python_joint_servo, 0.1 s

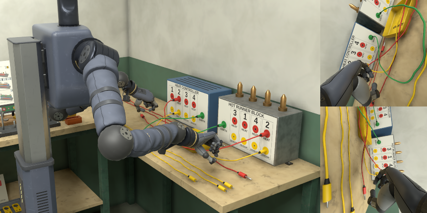R joints -28 57 -5 124 -5 -31 11, 448 -362 923, 55 -42 -72, 73 65 18, 6, tips 17 31 107, 18 62 108, 6 43 74, -10 40 66, -21 39 60. L joints -3 18 -16 129 -4 -78 -8, 461 212 939, 24 36 -90, -91 40 -8, 6, tips 17 -32 106, 18 -63 108, 6 -43 74, -10 -40 66, -22 -39 59. Torso joints 791. Base. Camera -403 -1475 1542, 46 84 -29, 87 -49 0
right.servo_j([-0.492, 0.995, -0.079, 2.160, -0.092, -0.538, 0.184])
right.gripper.move(0.006)
right.move_thumb(0.017, 0.031, 0.107)
right.move_index(0.018, 0.062, 0.108)
right.move_middle(0.006, 0.043, 0.074)
right.move_ring(-0.010, 0.040, 0.066)
right.move_little(-0.021, 0.039, 0.060)
left.servo_j([-0.046, 0.311, -0.287, 2.252, -0.072, -1.354, -0.132])
left.gripper.move(0.006)
left.move_thumb(0.017, -0.032, 0.106)
left.move_index(0.018, -0.063, 0.108)
left.move_middle(0.006, -0.043, 0.074)
left.move_ring(-0.010, -0.040, 0.066)
left.move_little(-0.022, -0.039, 0.059)
torso.move(0.791)
base.move(0.000, 0.000, 0.000)

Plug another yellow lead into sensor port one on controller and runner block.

right.servo_j([-0.529, 0.856, -0.012, 2.164, -0.162, -0.698, 0.223])
right.move_thumb(0.017, 0.031, 0.106)
right.move_index(0.018, 0.063, 0.107)
right.move_middle(0.006, 0.044, 0.074)
left.servo_j([-0.144, 0.282, -0.256, 2.282, -0.241, -1.393, -0.035])
left.move_index(0.018, -0.063, 0.107)
left.move_middle(0.006, -0.044, 0.074)
